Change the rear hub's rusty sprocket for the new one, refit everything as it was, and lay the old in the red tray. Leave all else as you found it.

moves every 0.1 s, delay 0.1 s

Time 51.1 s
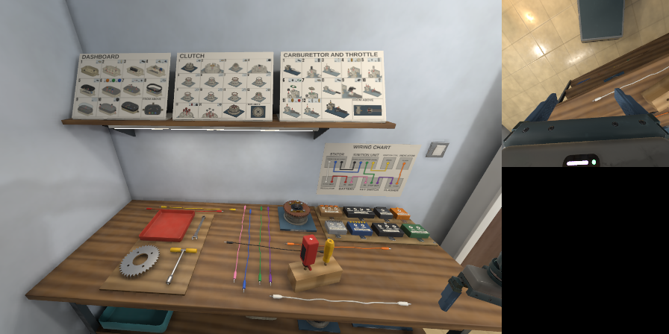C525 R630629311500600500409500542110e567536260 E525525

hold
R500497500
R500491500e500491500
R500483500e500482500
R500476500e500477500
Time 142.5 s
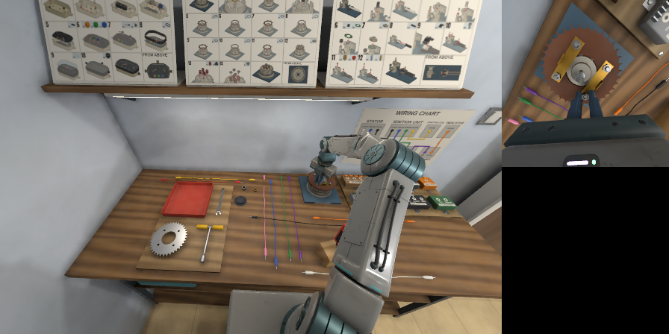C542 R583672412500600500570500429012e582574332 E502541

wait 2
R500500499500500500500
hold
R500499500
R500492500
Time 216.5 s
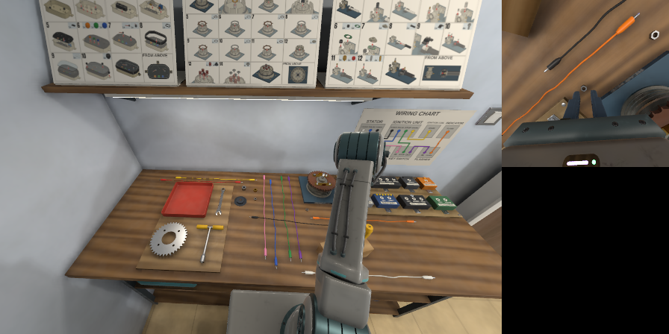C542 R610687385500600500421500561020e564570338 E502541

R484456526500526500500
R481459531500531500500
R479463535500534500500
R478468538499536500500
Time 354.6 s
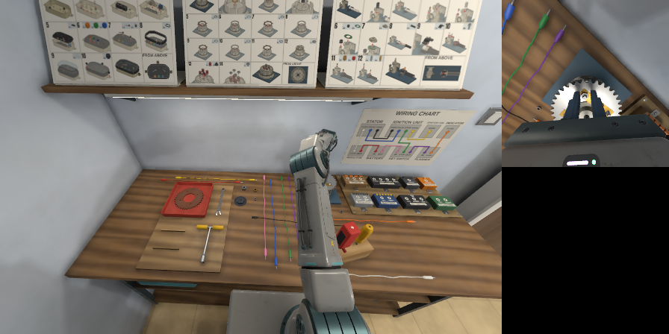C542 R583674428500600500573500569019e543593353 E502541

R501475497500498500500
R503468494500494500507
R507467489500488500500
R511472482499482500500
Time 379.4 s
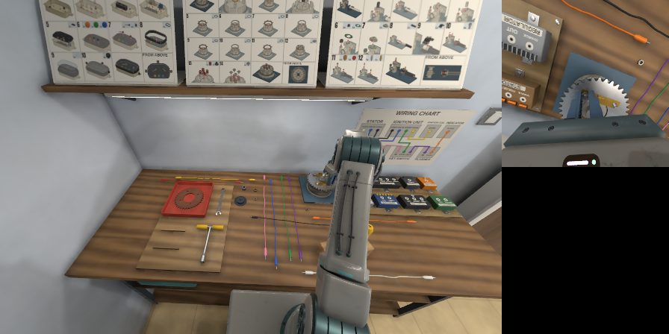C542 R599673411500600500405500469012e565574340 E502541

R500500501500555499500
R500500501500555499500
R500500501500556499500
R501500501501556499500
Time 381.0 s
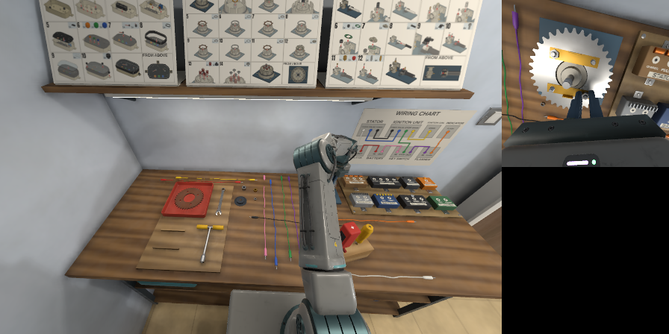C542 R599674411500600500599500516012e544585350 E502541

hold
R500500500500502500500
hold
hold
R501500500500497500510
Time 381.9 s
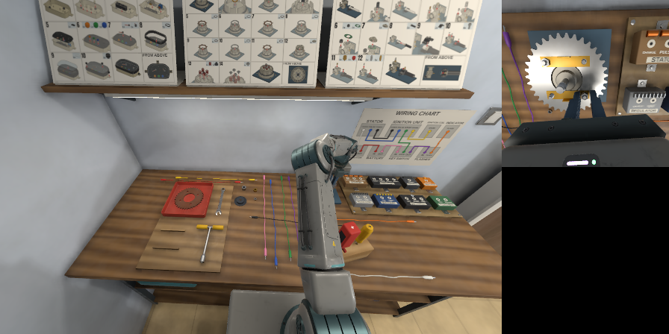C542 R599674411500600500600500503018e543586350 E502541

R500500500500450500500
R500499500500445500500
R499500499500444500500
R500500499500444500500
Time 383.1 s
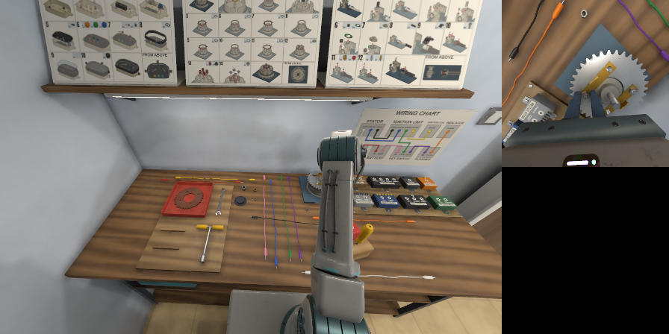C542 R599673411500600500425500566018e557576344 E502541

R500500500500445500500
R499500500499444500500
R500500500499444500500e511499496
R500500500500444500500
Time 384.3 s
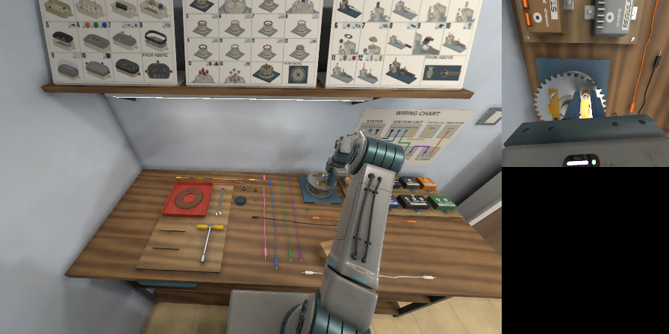C542 R599673411500600500507500400018e575575336 E502541

R500500500500478500482
hold
R500500500500502500500
R500500500500516500500
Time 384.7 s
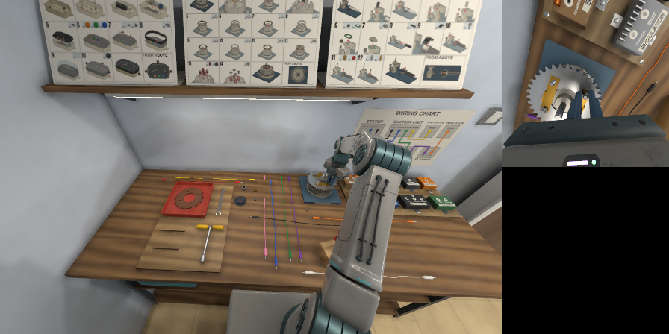C542 R599673411500600500545500411012e577575335 E502541

R500500500500527500500
R500500500500540500500
R500500500500551500500e484499507
R500500500500555500500
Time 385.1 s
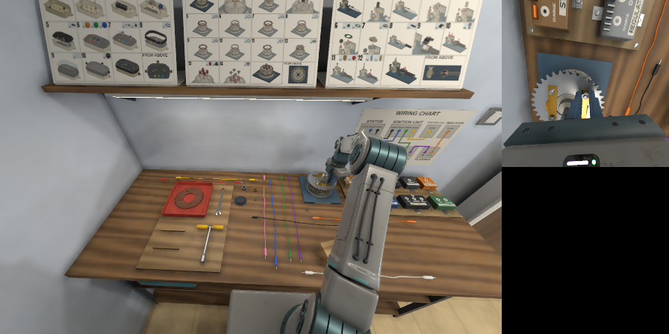C542 R599673411500600500518500402012e575574336 E502541

R500500500500556499500
R500500500500556499500
R500500500500556500500
R500500500500555500500
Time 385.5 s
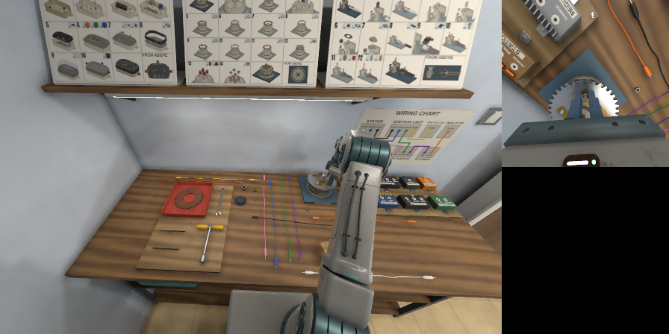C542 R599674411500600500433500426012e568574339 E502541

R500500500500555500500
R500500500500556499500
R500500500500556499500
R500500500500556500500
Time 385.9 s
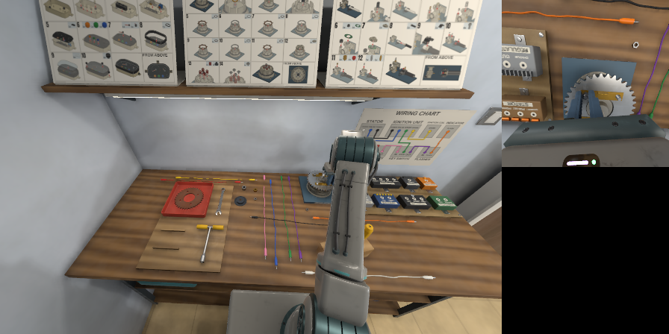C542 R599674411500600500400500499012e562575342 E502541

R500500500500556500500
R500500500500556499500
R500500500500556499500e483506507
R500500500500555500500
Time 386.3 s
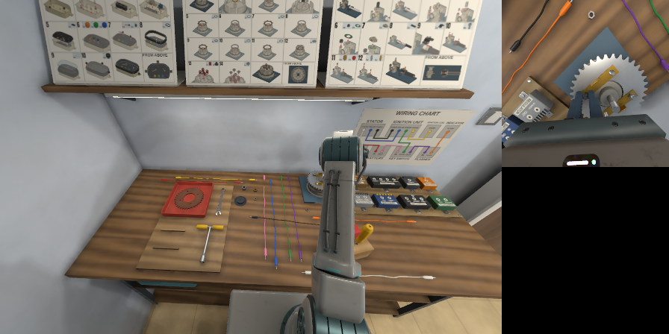C542 R599674411500600500432500573012e557577344 E502541

R500500500500555500500
R500500500500556499500
R501500500500556499500
R501500500500556499500
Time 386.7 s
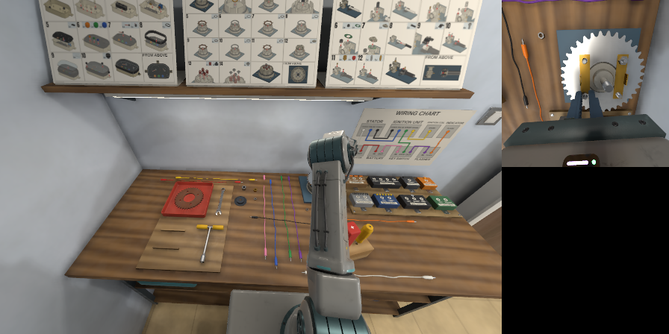C542 R599674411500600500508500600012e551579347 E502541

R501500500500556500500
R501500500500556500500
R500500500500556499500e487511507
R500500500500556499500
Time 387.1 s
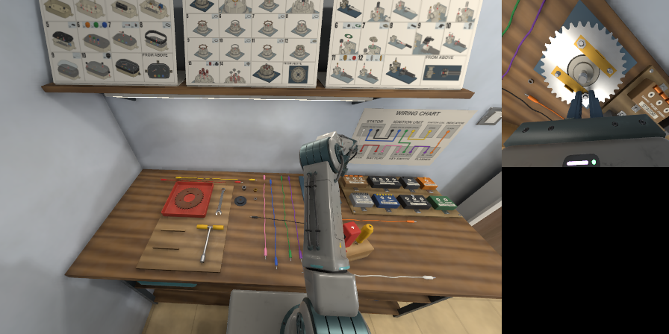C542 R599674411499600500579501562012e547583349 E502541

R500500500500552499500
R500500500500532499500
R501500500500512499500
hold
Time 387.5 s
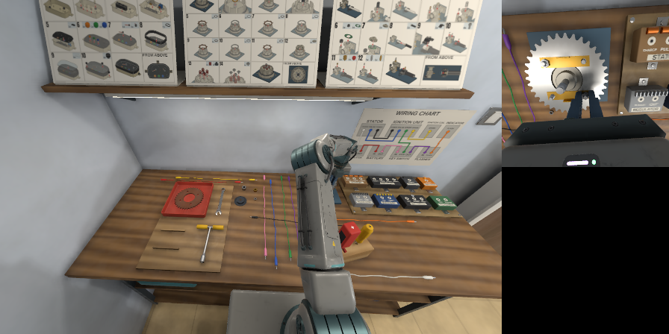C542 R599674411500600500600500498012e543586350 E502541

R501500500500500500500
R501500500500499500510
R500500500500497500506
R500500500500494500500
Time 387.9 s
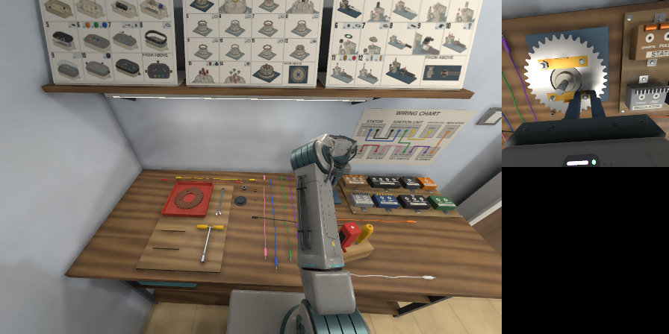C542 R599674411500600500600500496017e543586351 E502541

R500500500500484500500
R500500500500473500500
R500500500500460500500
R500499500500450500500
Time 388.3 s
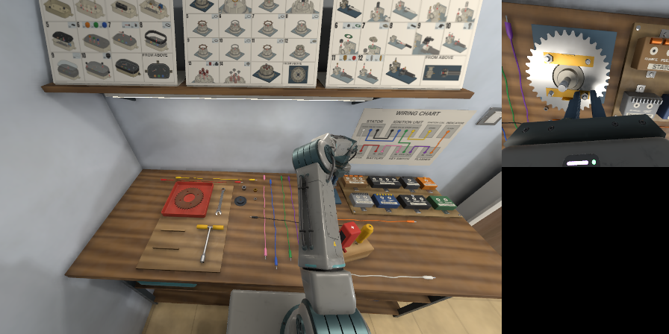C542 R599674411500600500598500519018e544585350 E502541

R500499500500445501500e509493496
R500500500500444501500
R500500500500444500500
R500500499500444500500
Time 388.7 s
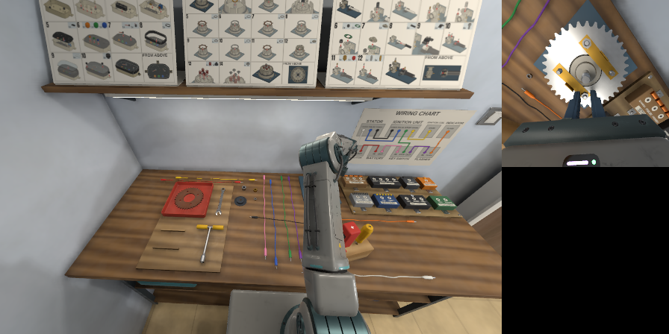C542 R599674411500600500565500576018e548582348 E502541

R500500499500444500500
R500499500500444500500
R500500500499444500500
R500500500499444500500
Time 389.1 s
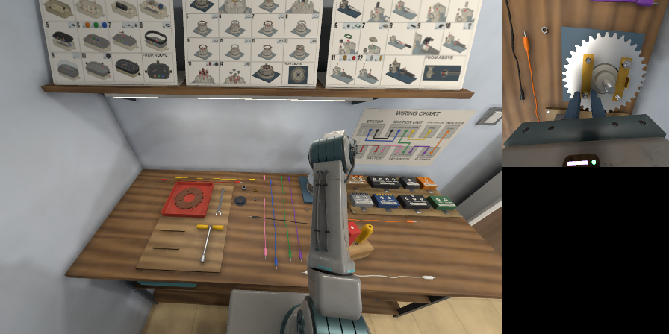C542 R599674411500600500477500597018e553578346 E502541

R500500500500444501500
R500499500500444501500
R500499500500445500500
R499500500500445500500e509497495
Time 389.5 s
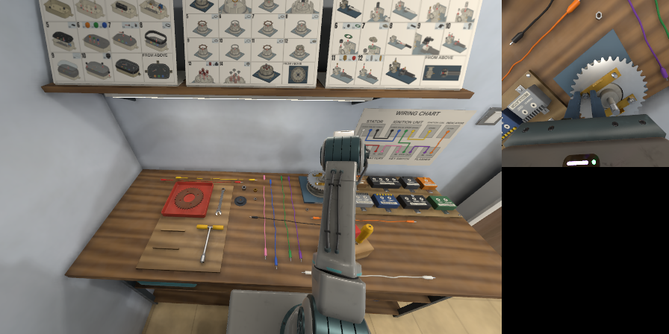C542 R599674411500600500413500549018e559576343 E502541

R499500500500444500500
R500500500500444500500
R500500500500444500500
R500500500500444500500
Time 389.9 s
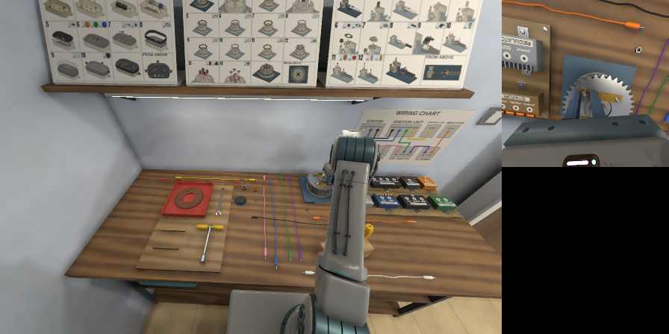C542 R599673411500600500405500469018e564575341 E502541

R500500500500444500500
R501500499499444500500
R500500500499444500500
R500500500500446500500
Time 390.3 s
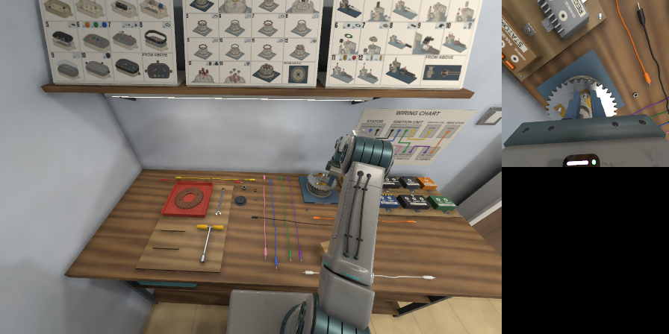C542 R599674411500600500459500409018e571574338 E502541

R500499500500454501500
R500499500500463501500
R500500500500471500500
R499501500500478500482
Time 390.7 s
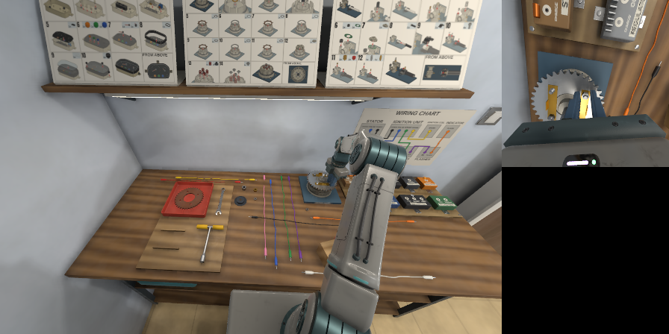C542 R599673411500600500526500404018e576575336 E502541

R500500500500489500500
R500500500500501500500
R500500500500515500500
R500500500500527500500
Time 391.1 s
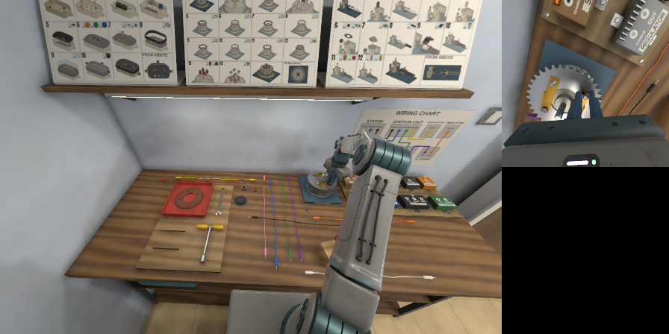C542 R599673411500600500543500410012e577575336 E502541

R500500500500539500500e487497504
R500500500500548500500
R500500500500551499500
R500500500500551499500
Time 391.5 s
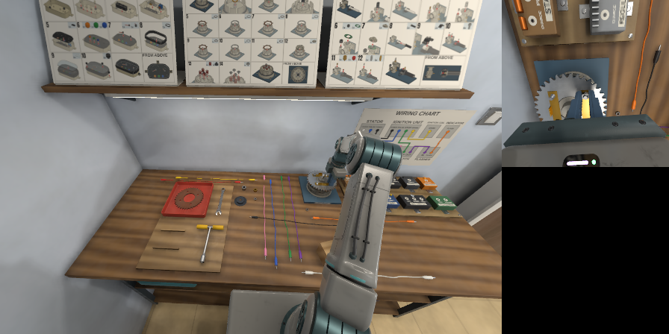C542 R599674411499600500491500400012e573575337 E502541

R500500500500551499500
R500500500500551500500
R500500500500552500500
R500500500500552500500
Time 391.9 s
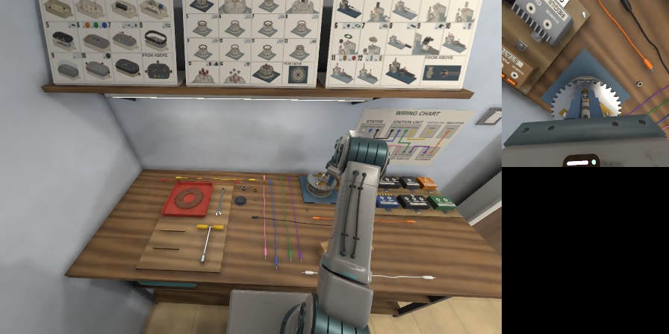C542 R599674411500600500425500434012e568574340 E502541

R500500500500551499500
R500500500500551499500
R500500500500551500500
R500500500500551500500
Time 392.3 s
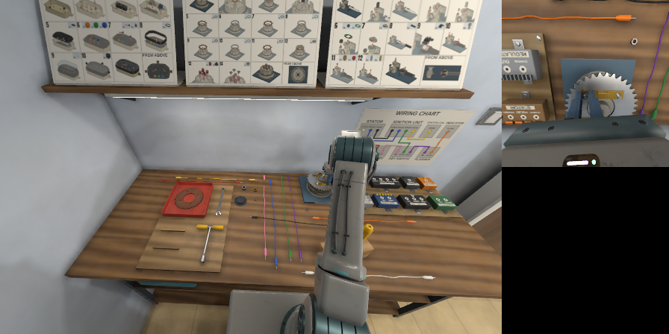C542 R599674411500600500400500504012e562575342 E502541

R500500500500552499500e484505507
R500500501500552499500
R500500500500551499500
R501500500500551500500
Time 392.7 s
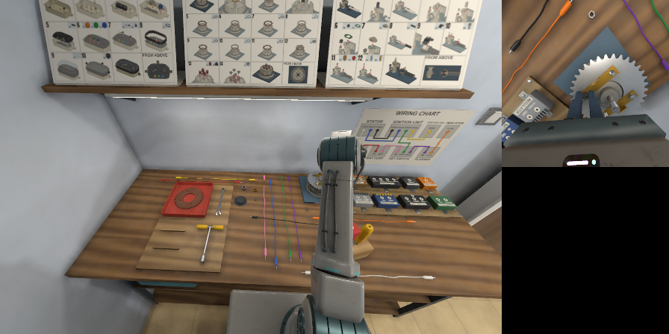C542 R599674411500600500431500573012e556577344 E502541

R501500500500552500500
R500500500500552499500
R500500500500551499500
R500500500500551499500
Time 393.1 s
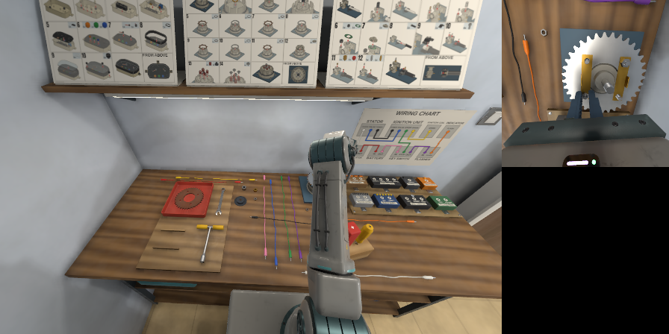C542 R599674411500600500501500600012e552579346 E502541

R501500500501551499500
R501500500501552499500e487509506
R501500500500552500500
R500500500500548500500
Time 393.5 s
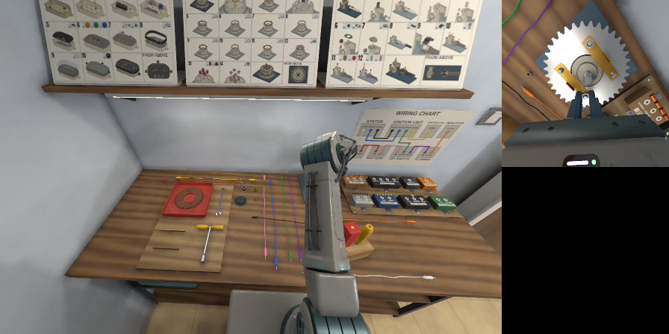C542 R599674411500600500562500579012e547582349 E502541

R500500500500531499500
R500500500500513499500
R501500500500503500500
hold
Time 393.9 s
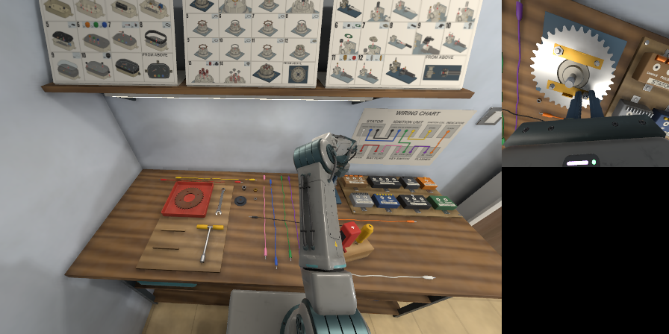C542 R599674411500600500594500534013e544585350 E502541

R501500500500500500510
R500500500500500500506
R500500500
hold
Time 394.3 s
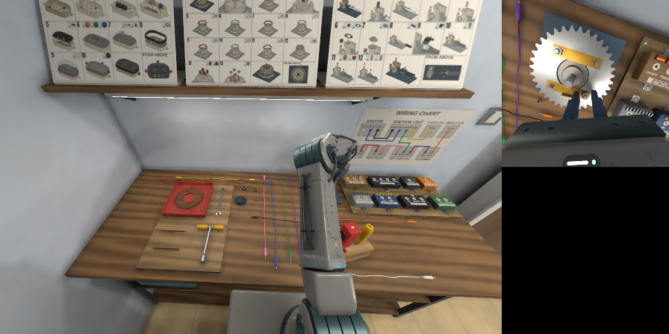C542 R599674411500600500594500534019e544585350 E502541

R500499500
R500493500
R499484500
R496472500500498500500
R492464499500496500507
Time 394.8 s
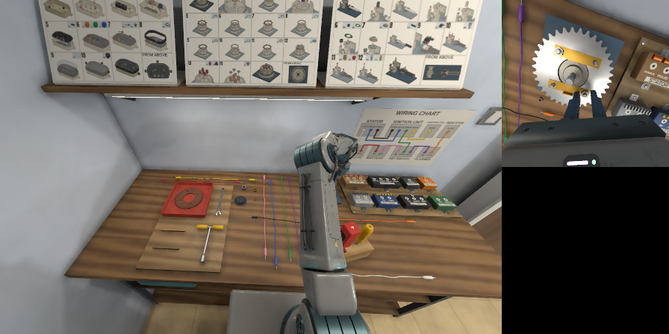C542 R599671411500600500594500534019e544583349 E502541

R483461499500491500500
R473465499500486500500
R461473499500481500500
R453482497499478500500e471479486
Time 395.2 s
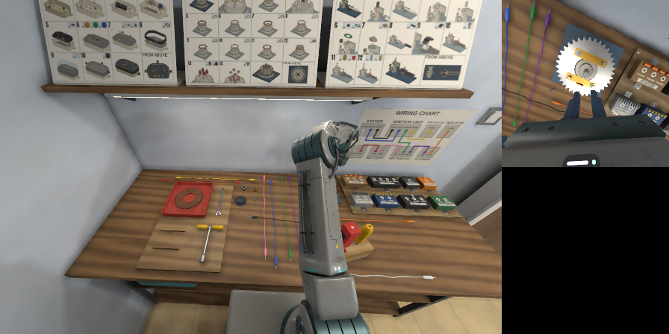C542 R594657411500600500590500543019e539574344 E502541

R448491497499474500500e470482486
R447499497500471500500e473484486
R448506497500468501500e476487487
R448510496499466501500e479490488
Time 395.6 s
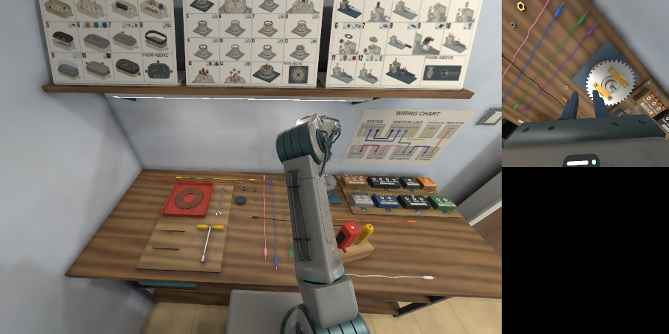C542 R571651410500600500566499575026e527565338 E502541

R449513496499465500500
R449516496500464500500
R450518496500463500500
R451521495500463500500
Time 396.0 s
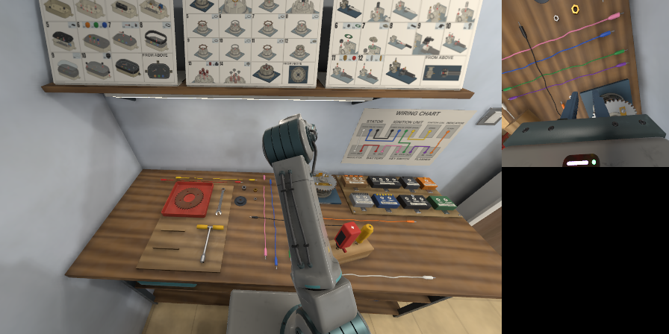C542 R549656408500600500520500598026e519561333 E502541

R453523495500464500500
R454525495500465501500
R454527495499467501500
R456529495499469500500
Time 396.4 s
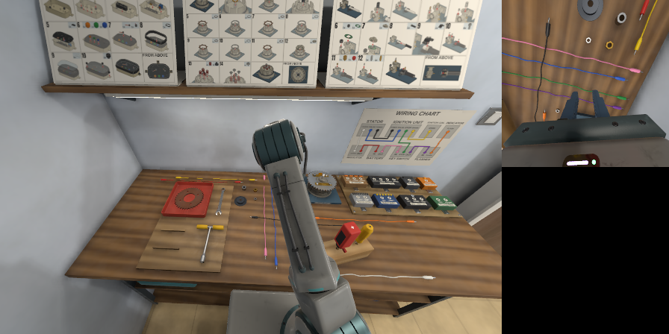C542 R528666405500600500466500594026e514562331 E502541

R458532495500472500500
R462534495501475500500
R469534496500479500500
R477532498500483500500
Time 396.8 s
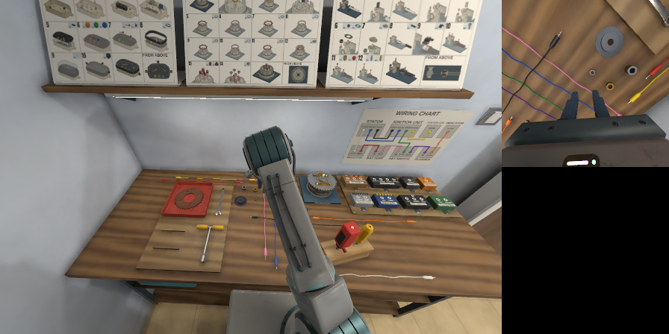C542 R510680403500600500430500572026e508567333 E502541

R487525499500488501500
R495517499500492501500
R499508499
hold
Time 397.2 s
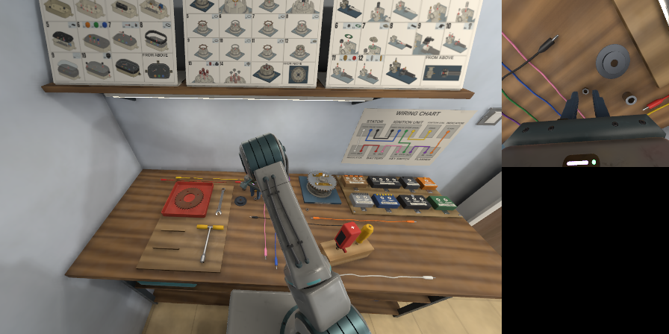C542 R504690402500600500418500557026e506573337 E502541

hold
hold
R500504500
R500508500
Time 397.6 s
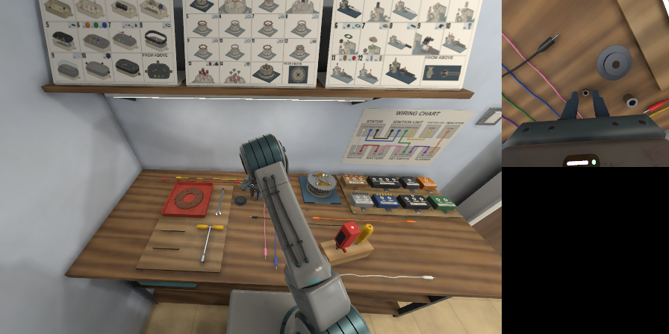C542 R503691402500600500417500556026e506573337 E502541

R500510500
R500508500
R500505500
R500502500500500500474
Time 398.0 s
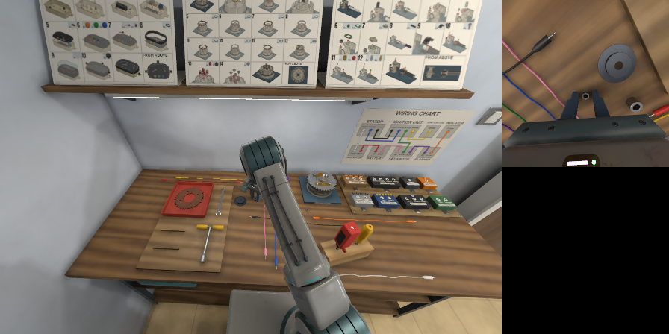C542 R503695402500600500417500556026e506575338 E502541

hold
hold
hold
R500498500
R501492500
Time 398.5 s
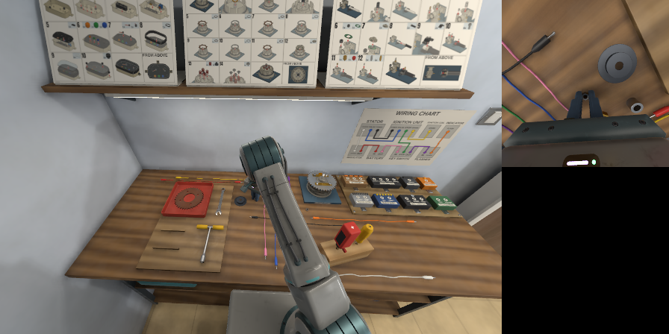C542 R503695402500600500417500556012e506576339 E502541

R503484501500498500500
R509474502500494500500
R518467505500489500500
R528464507500483500500
